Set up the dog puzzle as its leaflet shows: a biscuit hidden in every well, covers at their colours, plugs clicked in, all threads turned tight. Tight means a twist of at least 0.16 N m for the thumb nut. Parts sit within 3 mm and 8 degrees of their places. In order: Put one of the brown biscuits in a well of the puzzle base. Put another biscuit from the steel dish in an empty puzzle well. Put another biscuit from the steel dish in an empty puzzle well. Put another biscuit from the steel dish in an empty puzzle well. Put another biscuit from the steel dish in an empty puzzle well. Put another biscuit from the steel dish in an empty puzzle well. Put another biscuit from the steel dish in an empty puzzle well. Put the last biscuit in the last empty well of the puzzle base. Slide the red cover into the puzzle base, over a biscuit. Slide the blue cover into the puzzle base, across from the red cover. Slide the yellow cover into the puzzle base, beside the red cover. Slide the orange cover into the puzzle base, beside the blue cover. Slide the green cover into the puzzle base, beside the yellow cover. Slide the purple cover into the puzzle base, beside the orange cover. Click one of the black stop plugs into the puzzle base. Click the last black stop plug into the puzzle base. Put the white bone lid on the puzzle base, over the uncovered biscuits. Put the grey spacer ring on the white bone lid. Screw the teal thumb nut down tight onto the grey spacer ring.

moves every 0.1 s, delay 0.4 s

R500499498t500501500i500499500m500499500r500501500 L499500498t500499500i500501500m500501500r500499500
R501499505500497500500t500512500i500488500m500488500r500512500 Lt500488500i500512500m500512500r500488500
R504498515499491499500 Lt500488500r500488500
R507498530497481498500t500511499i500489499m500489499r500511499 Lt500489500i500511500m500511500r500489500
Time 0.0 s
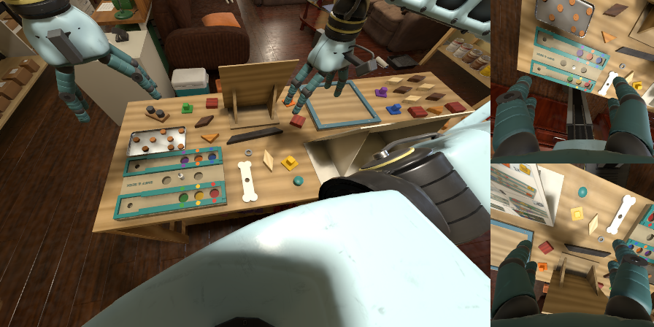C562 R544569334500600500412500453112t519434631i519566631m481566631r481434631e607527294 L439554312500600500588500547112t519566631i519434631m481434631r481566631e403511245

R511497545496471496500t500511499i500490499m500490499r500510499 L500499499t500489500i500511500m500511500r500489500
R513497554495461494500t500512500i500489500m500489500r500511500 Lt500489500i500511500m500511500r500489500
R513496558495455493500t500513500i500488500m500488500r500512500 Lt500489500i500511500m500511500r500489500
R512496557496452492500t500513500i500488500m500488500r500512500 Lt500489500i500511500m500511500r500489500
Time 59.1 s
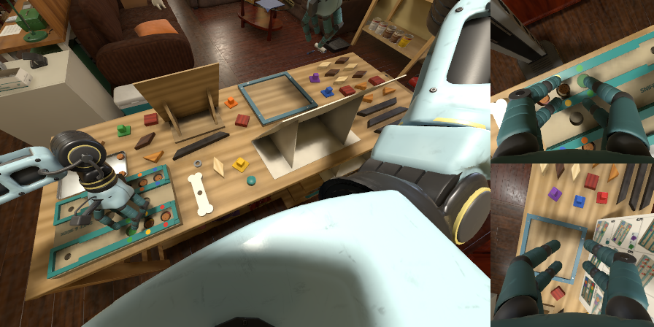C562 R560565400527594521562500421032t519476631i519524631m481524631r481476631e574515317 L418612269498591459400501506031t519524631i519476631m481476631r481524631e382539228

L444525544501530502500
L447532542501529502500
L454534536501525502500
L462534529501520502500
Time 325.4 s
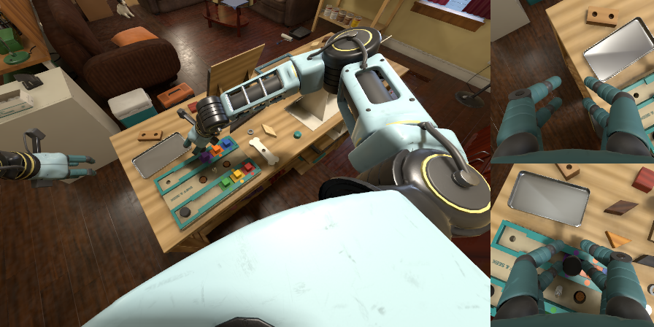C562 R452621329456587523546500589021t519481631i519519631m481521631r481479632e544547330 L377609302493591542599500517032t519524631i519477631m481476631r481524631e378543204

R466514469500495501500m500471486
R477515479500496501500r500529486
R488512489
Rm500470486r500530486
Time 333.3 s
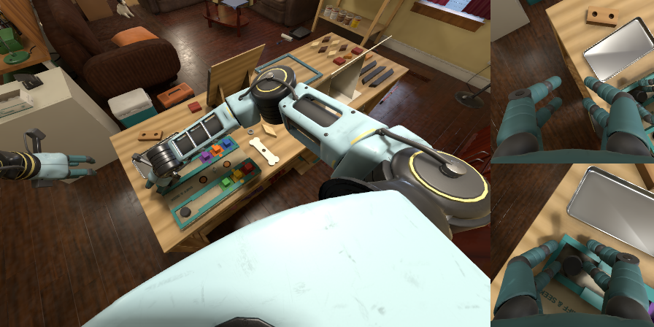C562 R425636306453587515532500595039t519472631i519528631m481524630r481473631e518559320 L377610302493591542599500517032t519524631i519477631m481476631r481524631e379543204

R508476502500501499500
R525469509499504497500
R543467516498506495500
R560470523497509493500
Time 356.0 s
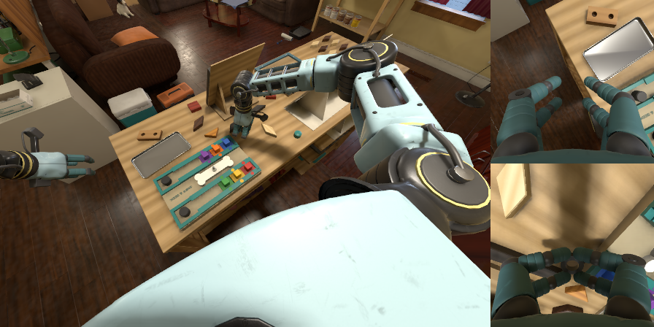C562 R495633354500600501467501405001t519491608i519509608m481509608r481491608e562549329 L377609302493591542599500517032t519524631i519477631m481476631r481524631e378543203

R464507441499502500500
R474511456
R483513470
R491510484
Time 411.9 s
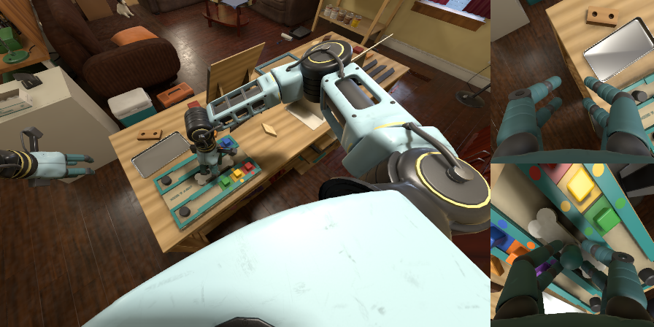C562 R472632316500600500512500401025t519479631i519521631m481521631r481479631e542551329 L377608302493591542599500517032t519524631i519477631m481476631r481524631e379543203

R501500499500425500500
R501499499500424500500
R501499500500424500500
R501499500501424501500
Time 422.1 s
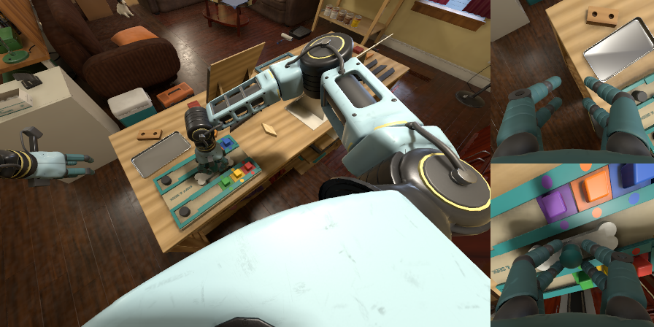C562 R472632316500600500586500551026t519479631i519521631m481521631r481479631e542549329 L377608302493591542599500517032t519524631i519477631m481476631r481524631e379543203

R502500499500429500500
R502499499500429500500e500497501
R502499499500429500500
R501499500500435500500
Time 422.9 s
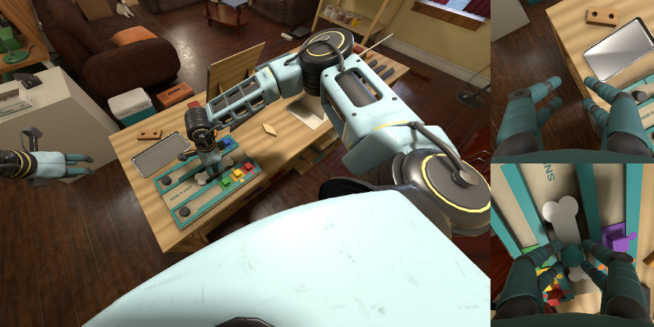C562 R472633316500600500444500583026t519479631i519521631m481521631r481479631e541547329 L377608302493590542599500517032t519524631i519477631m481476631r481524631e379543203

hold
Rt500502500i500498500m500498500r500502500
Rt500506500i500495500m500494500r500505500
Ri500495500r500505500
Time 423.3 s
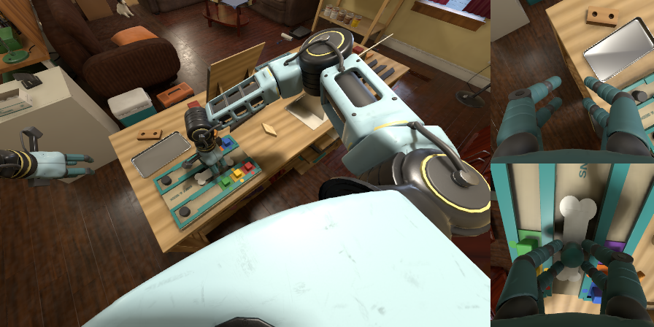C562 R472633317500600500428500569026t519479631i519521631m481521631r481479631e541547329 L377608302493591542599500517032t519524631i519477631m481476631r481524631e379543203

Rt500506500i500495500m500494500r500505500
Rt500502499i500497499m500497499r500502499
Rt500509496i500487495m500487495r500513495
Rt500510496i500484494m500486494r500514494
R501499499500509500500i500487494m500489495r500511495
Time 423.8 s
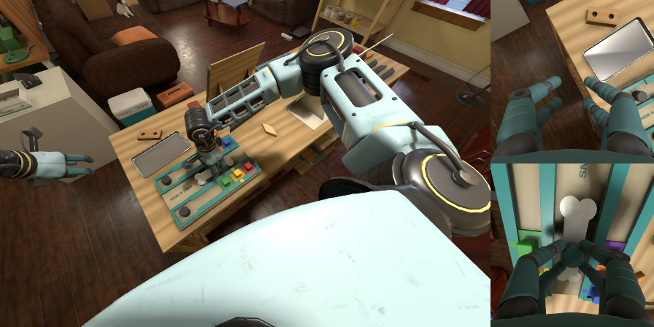C562 R472633316500600500428500569016t519484632i519517631m481515631r481484631e541547329 L377608302493590542599500517032t519524631i519477631m481476631r481524631e379543203

R501499499500522501500t499510496i500486494m500491496r500508496
R501499499500533501500t499512495i500484493m500490495r500510496
R501499499500539500500r500510495e499499501
R501498500500542500500i500483492m500489495r500511495
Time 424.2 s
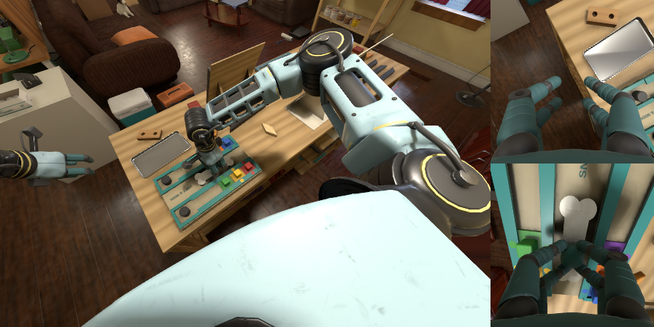C562 R472633316500600500429500571011t519486631i519513630m481509629r481491629e541547329 L377608302493591542599500517032t519524631i519477631m481476631r481524631e379543203

R501498500500543500500t500514494i500480491m500487494r500512494
R501498500500543500500t500515493i500478489m500485492r500515492
R501498500500542500500t500516492i500478488m500485492
R501498500500542500500i500479489m500486493
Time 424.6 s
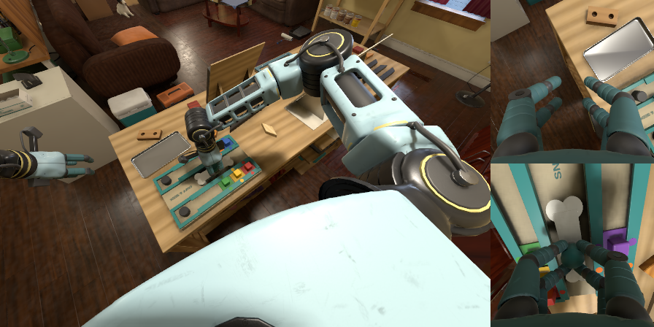C562 R471633316500600500464500593010t519487630i519513630m481509629r481492628e541547329 L377608302493590542599500517032t519524631i519477631m481476631r481524631e378543203

R501498500500542500500t499515493
R501498500500543500500t499515493i500478489r500516492e499499500
R501498501500543500500
R501498501500543500500
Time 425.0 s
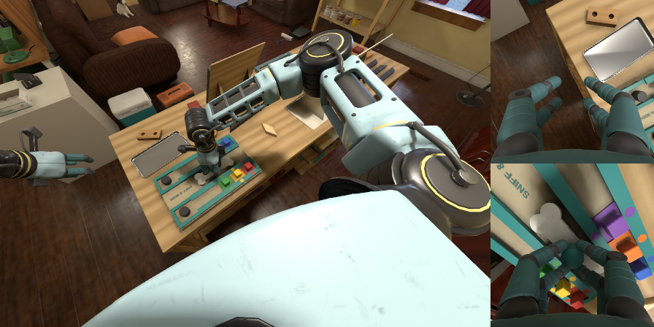C562 R472633316500600500512500599009t519487630i519512630m481507628r481492628e541548329 L377608302493591542599500517032t519524631i519477631m481476631r481524631e379543203

R501498501500542500500
R502498501500542500500
R502498501500542500500
R502498501500543500500
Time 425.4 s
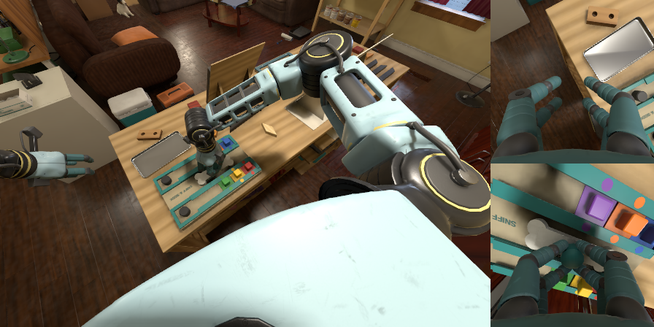C562 R472633316500600500558500581009t519487630i519512630m481508629r481492628e541548329 L377608302493590542599500517032t519524631i519477631m481476631r481524631e379543204

R502498501501543500500
R502498501501543500500
R502498502500542500500e499498500
R502498502500542500500
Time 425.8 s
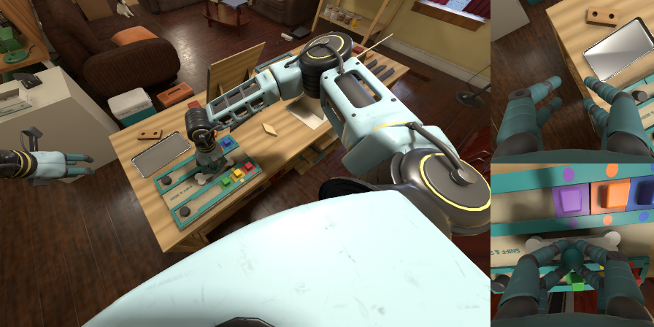C562 R472633316500600499590500544009t519487630i519512630m481508629r481493628e542549329 L377608302493590542599500517032t519524631i519477631m481476631r481524631e379543204

R503498502500543500500
R503498502500543500500i500479489m500487494r500515492
R503498502500543500500
R503498501500542500500
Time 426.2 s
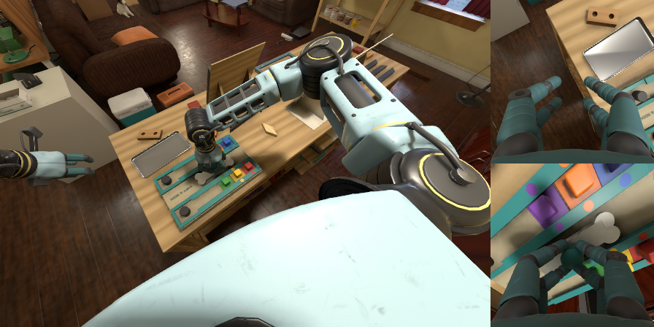C562 R471633316500600500600500496008t519487630i519512630m481508629r481493628e542549329 L377608302493590542599500517032t519524631i519477631m481476631r481524631e379543204

R503498501500542500500
R503498501500543500500
R503498501500543500500
R504498501500543500500
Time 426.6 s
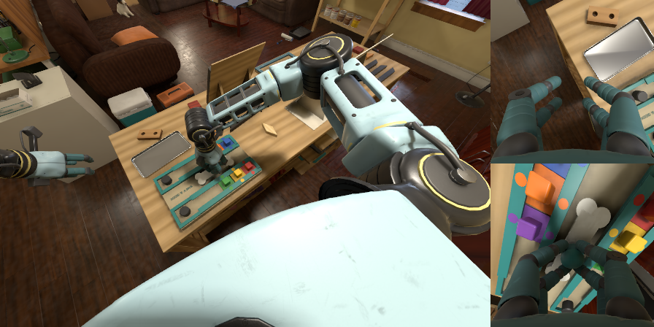C562 R471633316500600500586500449008t519487630i519512630m481508629r481493628e542549329 L377608302493590542599500517032t519524631i519477631m481476631r481524631e379543204

R504498501500542500500e500500500
R504498501500542500500e500499500
R504498501500542500500e500499500
R504498500500543500500
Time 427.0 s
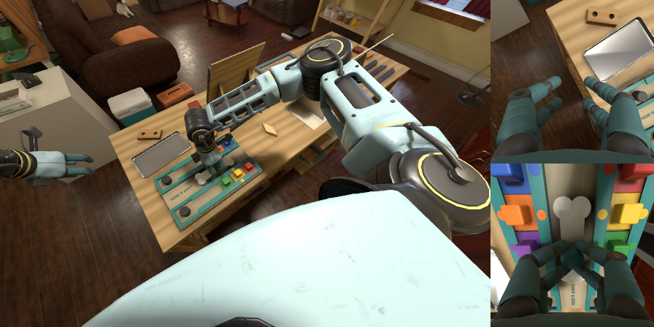C562 R471633316500600500552500414008t519487630i519512630m481508629r481493628e543551329 L377608302493591542599500517032t519524631i519477631m481476631r481524631e379543203

R504498500500543500500
R504498500500543500500
R504498500500542500500t499514494m501488494
R504498500500542500500
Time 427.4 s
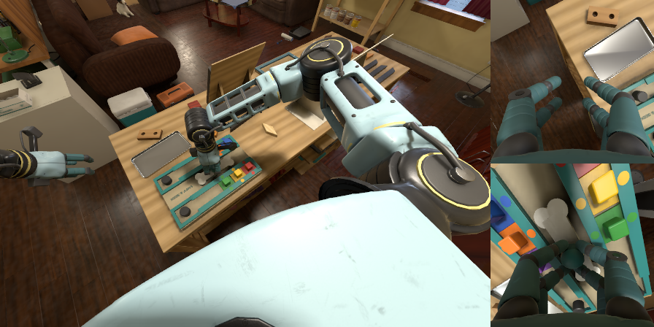C562 R472633316500600500505500400008t519487630i519512630m481508629r481493628e543551329 L377608302493591542599500517032t519524631i519477631m481476631r481524631e379543203

R504497499500542500500
R503497499500543500500
R503497499500543500500e500500500
R503497499500534500500
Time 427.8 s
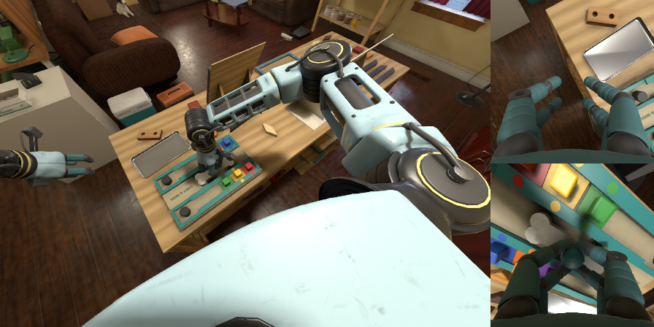C562 R472633316500600500457500410008t519488630i519512630m481508629r481493628e543552329 L377608302493591542599500517032t519524631i519477631m481476631r481524631e379543203

R503497499500520500500i501480489m501488494r501513492
hold
Rt499513494i501479489m501488494
Ri501479489m501488494r501513493
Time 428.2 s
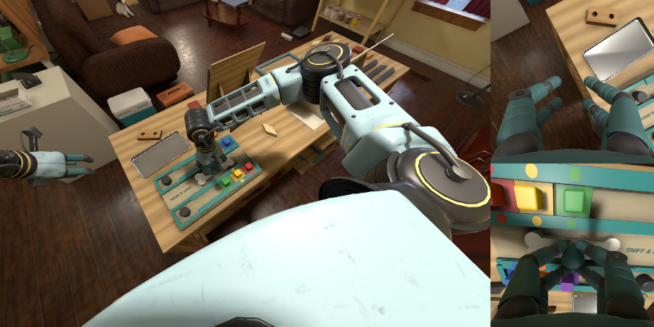C562 R472633316500600500420500440008t519488630i519512630m481508629r481493628e543552329 L377608302493591542599500517032t519524631i519477631m481476631r481524631e379543203

R503497499500500500500i501478489m501488494r501513493
Rt499510496i501484493m501491496r500509495
Rt500503499i500495498m500497499r500503499
Rt500499500i500501500m500501500r500499500
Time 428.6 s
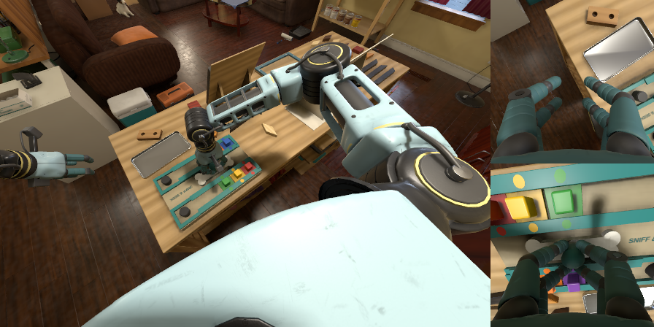C562 R472633316500600500416500446009t519488630i519513630m481509629r481493628e543552329 L377608302493591542599500517032t519524631i519477631m481476631r481524631e379543203

Rt500497500i500503500m500503500r500497500
Rt500495500i500504500m500506500r500493500
Rt500493500i500506500m500510501r500490501
Rt500495501i500506500m500511501r500489502
R501499498i500505500m500511501r500493502
R501500499500494500500i500501501m500506501
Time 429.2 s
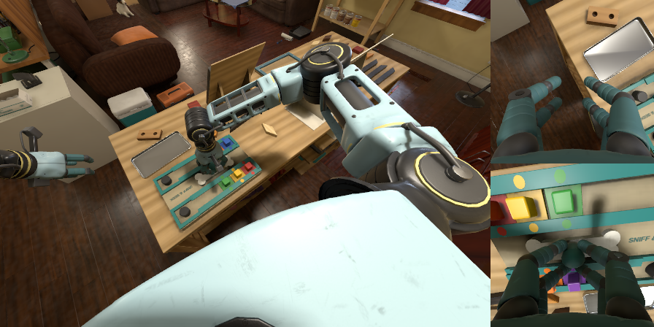C562 R472633316500600500416500446015t519485630i519516631m481511630r481490629e543552329 L377608302493591542599500517032t519524631i519477631m481476631r481524631e379543203

R501500499500474500500i500499500m500500501
R502500500500452500500
R502499499500436501500t499500500
R502499499500430501500e497494500
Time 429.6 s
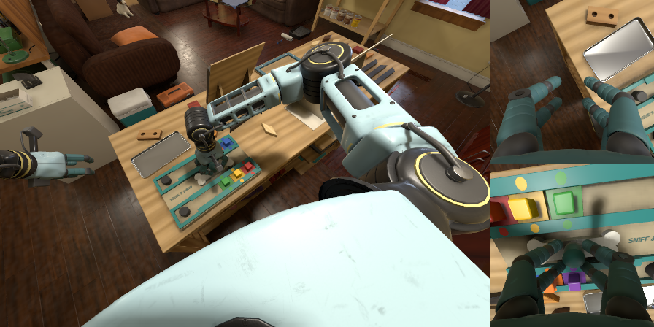C562 R472632316500600500416500446027t519479631i519522631m481523631r481480630e543552329 L377608302493590542599500517032t519524631i519477631m481476631r481524631e379543203

R501499499500428500500
R501498499501427500500
R501499500501427500500
R501499500501427500500
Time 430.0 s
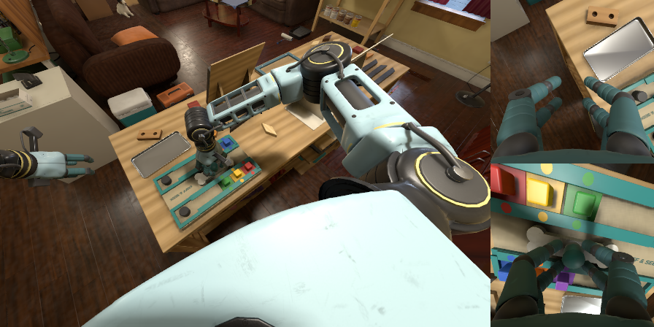C562 R472633316500600500456500410026t519479631i519521631m481522631r481480631e543552329 L377608302493591542599500517032t519524631i519477631m481476631r481524631e379543203

R502499500500427500500
R502498499500427500500
R502498499500427500500e498495500
R501499499500427501500
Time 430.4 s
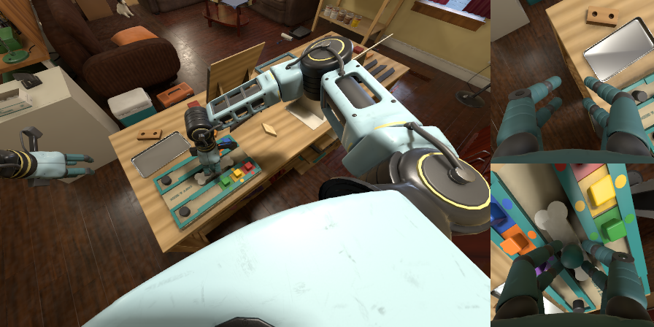C562 R472632316500600500537500407026t518479631i519521631m481522631r481480631e542550329 L377608302493591542599500517032t519524631i519477631m481476631r481524631e379543203

R501499499500427501500
R501499500500433501500
R502499500501453500500
hold
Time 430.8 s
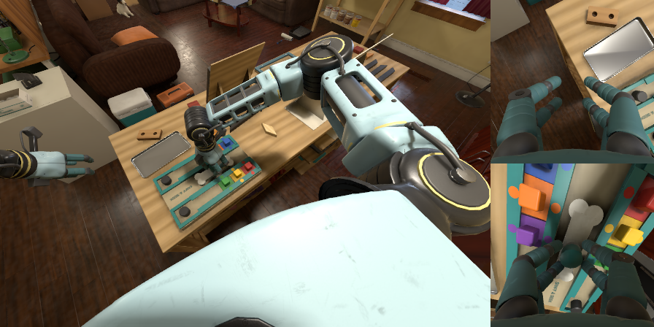C562 R472632316500600500594500467026t518479631i519521631m481522631r481480631e542549329 L377608302493591542599500517032t519524631i519477631m481476631r481524631e379543203

hold
hold
hold
Rt500501500m500498499r500501500
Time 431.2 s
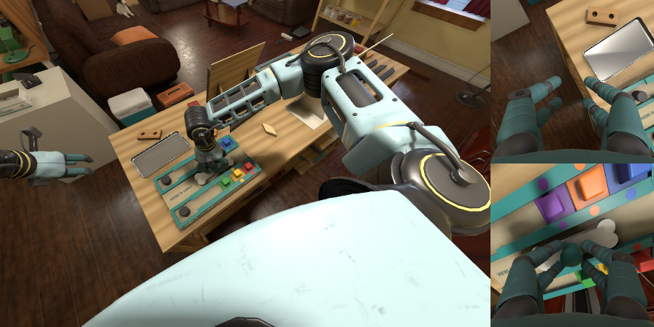C562 R472632316500600500594500535026t518479631i519521631m481522631r481480631e542548329 L377608302493591542599500517032t519524631i519477631m481476631r481524631e379543203

Rt500505500i500496500m500494500r500504500
hold
Rt500505500i500496500m500495500r500504500
Rt501500500i500496500m500495500r500504500
Rt500499500i500496500r500505500
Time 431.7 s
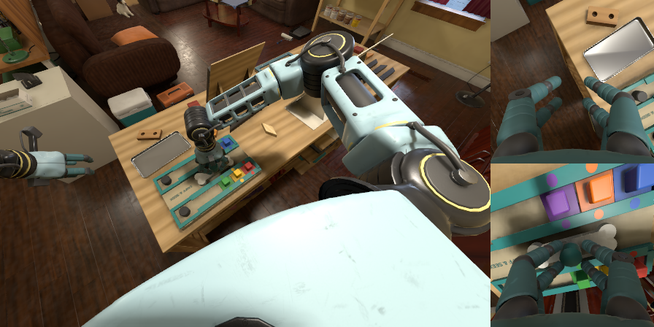C562 R472632316500600500592500538024t518481631i519521631m481520631r481481631e542548329 L377608302493591542599500517032t519524631i519477631m481476631r481524631e379543203

Rt500502500i500499500m500499500r500501500
Rt500511496i500487495m500486494r500514494
Rt500516494i500481491m500479490r500521490
R501500499500508500500t500512495i500485493m500484492r500517492
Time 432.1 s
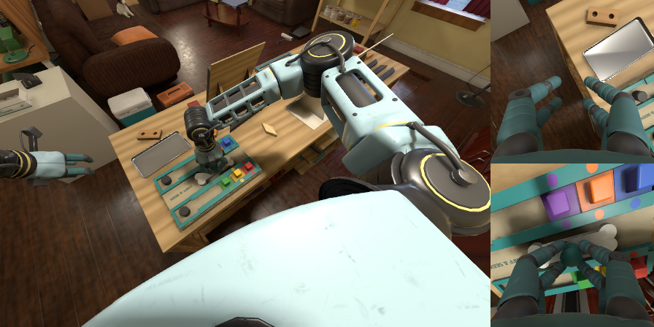C562 R472632316500600500592500538017t519483631i519516631m481514631r481484631e542548329 L377608302493590542599500517032t519524631i519477631m481476631r481524631e379543203

R502498500500522501500t500512495i500485493m500484492r500517492
R502498500500533501500i500484492m500483491r500518491
R502498500500540500500t499512495i500484493r500518492e500500500
R501498500500542500500t499513495i500483492m500482491r500519491
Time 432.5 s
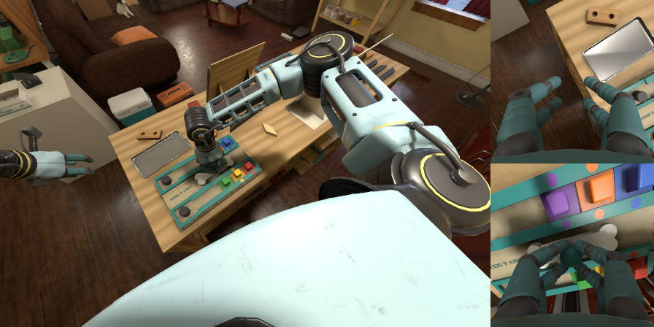C562 R472632316500600500593500536007t519487630i519511629m481509630r481488630e542548329 L377608302493591542599500517032t519524631i519477631m481476631r481524631e379543203

R501498500500543500500t499514494i500481491m500480490r500521490
R502498500500543500500t499515493i500480489m500479488r500522488
R502498500500543500500t499513494i500481491m500480489r500520490
R502498500500543500500t499511495i500483492m500482491r500518491e499498500
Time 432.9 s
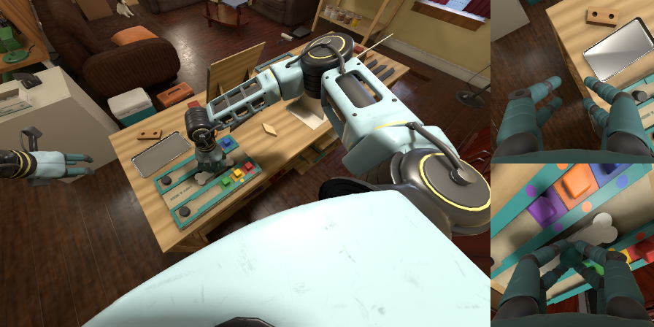C562 R472632316500600500600500496006t519488630i519511629m481509630r481488630e542549329 L377608302493590542599500517032t519524631i519477631m481476631r481524631e379543203

R502498500500543501500i500485493m500484492r500517492
R502498501500542501500t499510496i500486494m500485493r500516493
R502498501500542500500t499509496i500487494m500486493r500515493
R502499501500543500500t499509497m500486494r500514494
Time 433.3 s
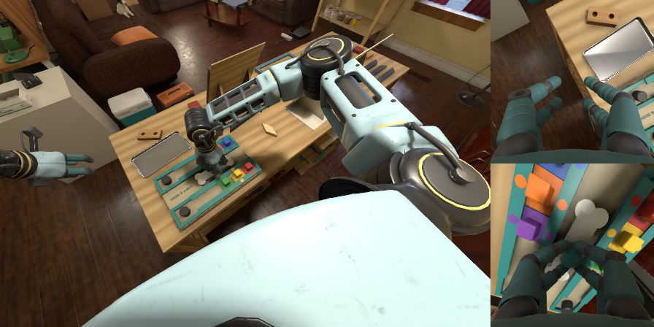C562 R472632316500600500586500449005t519489630i519510629m481509630r481489630e542550329 L377608302493591542599500517032t519524631i519477631m481476631r481524631e379543203

R502499501500543500500t499508497i500488495m500487494
R503499501500543500500r500513495
R503499501500543500500i500489496m500488495r500512495
R503499501500543500500t499507497i500490496m500489495r500511495
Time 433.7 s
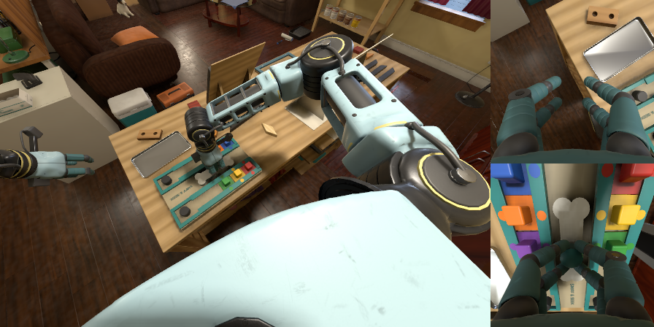C562 R472632316500600500552500415005t519489630i519511629m481509630r481489630e543550330 L377608302493590542599500517032t519524631i519477631m481476631r481524631e379543204

R503499500500543500500t499506498i500491497m500490496r500510496
R503499500500543500500t499505498i500492497m500491496r500509497e500500500
R503499500500543500500m500491496r500508497
R503500500500542500500i500493497m500492496
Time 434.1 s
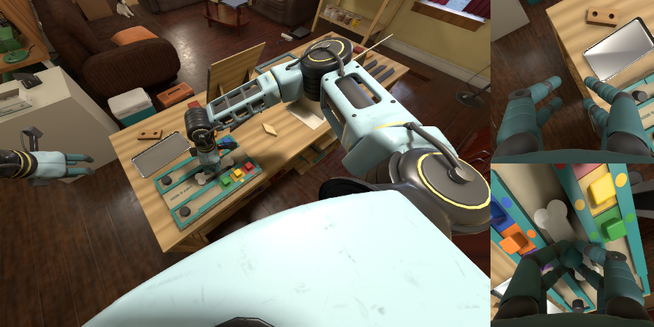C562 R472632316500600500505500400006t519489630i519511630m481510630r481489630e543551329 L377608302493591542599500517032t519524631i519477631m481476631r481524631e379543204

R503500500500542500500t499504499m500493497r500507498
R503500500499543500500i500494498m500492497r500506498
R503500500499543500500
R503500500500534500500i500494498
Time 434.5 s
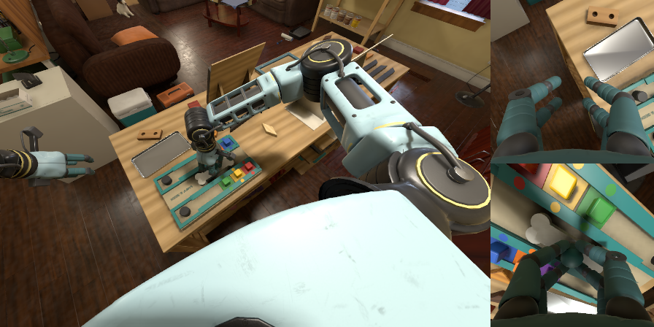C562 R472632316500600500457500410007t519489630i519512630m481511630r481489630e543551329 L377608302493590542599500517032t519524631i519477631m481476631r481524631e379543204

R503500500500521500500t500503499i500495498m500493498r500504498
Rt500502499i500497499m500494498r500502499
R502500500500497500500m500495498
hold
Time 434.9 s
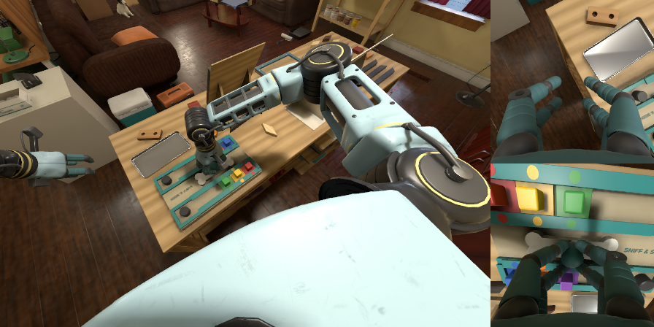C562 R472632316500600500421500439007t519489631i519512630m481512631r481489630e544553329 L377608302493590542599500517032t519524631i519477631m481476631r481524631e379543204

hold
hold
hold
Ri500497499r500502499
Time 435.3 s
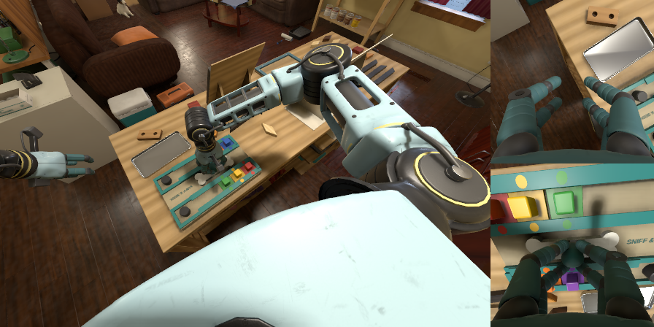C562 R471632316500600500419500442008t519489630i519513630m481512631r481489630e544553329 L377608302493590542599500517032t519524631i519477631m481476631r481524631e379543204

Rt499498500i500501500m500500499r500498500
Rt499493500i500505500m500506500r500493500
Rt500491501i500508501m500509501r500491501
R501499499t500492501i500508501m500509501r500491501
Ri500507501m500507500
Rt500499500i500503500m500503500r500498500
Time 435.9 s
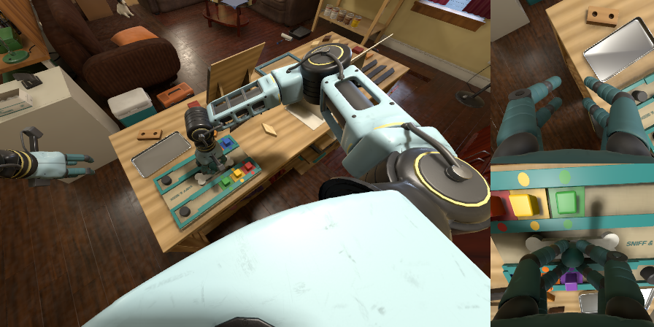C562 R471633317500600500419500441012t519486630i519514630m481513631r481487630e543553329 L377608302493590542599500517032t519524631i519477631m481476631r481524631e379543204

Ri500501500m500500499
R502500499500493500500i500499500m500499500
R502500500500471500500
R502500500500448500500
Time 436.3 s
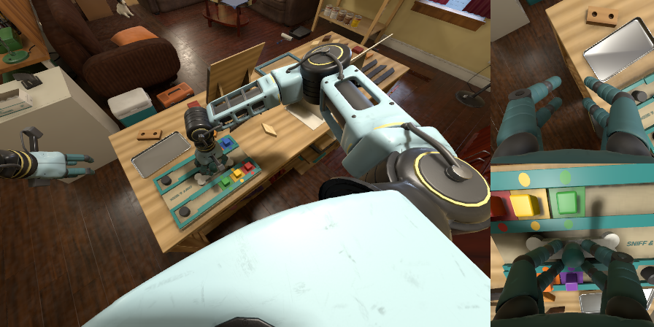C562 R471632316500600500419500441027t519479631i519522631m481522631r481479631e543553329 L377608302493591542599500517032t519524631i519477631m481476631r481524631e379543203

R501499500500432500500
R501499499500426501500e497495500
R501499499501424501500
R502500500501431501500
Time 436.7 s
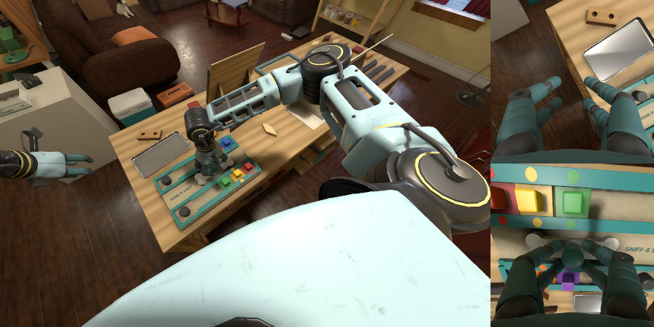C562 R471633316500600500438500422026t519479631i519521631m481521631r481479631e543553329 L377608302493590542599500517032t519524631i519477631m481476631r481524631e379543203

R502500500501453500500
hold
hold
R501499500500498500500
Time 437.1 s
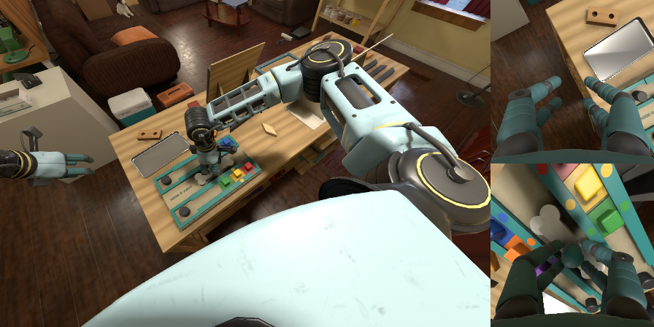C562 R471632316499600500518500402026t519479631i519521631m481521631r481479631e543551329 L377608302493591542599500517032t519524631i519477631m481476631r481524631e379543203

hold
hold
Rt500503500i500498500m500497500r500502500
Rt500505500i500495500m500495500r500505500
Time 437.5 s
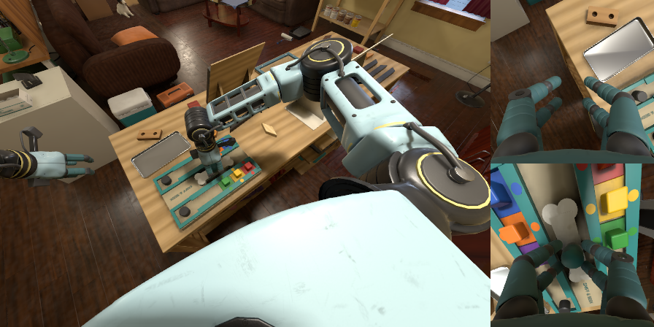C562 R471632316500600500538500408026t519479631i519521631m481521631r481479631e543551329 L377608302493591542599500517032t519524631i519477631m481476631r481524631e379543203

Rt500505500i500495500m500495500
Rt500505500i500495500m500495500r500505500
Rt500504500i500495500m500495500r500505500
Rt500504499i500493498m500493498r500506498
Rt500510495i500484493m500483492r500516493
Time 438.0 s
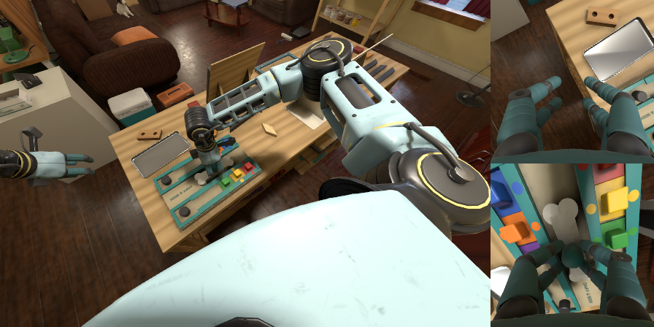C562 R471632317500600500538500408018t519483631i519517631m481517631r481483631e543551329 L377608302493591542599500517032t519524631i519477631m481476631r481524631e379543203

R501500499500503500500t500508496i500487494m500485493r500513494
R501499500500507500500t500502499i500494497m500492497r500507497
R501499500500510500500t500503499i500491496m500489496r500510496
R501499500500511500500t500505498i500489495m500487494r500513495
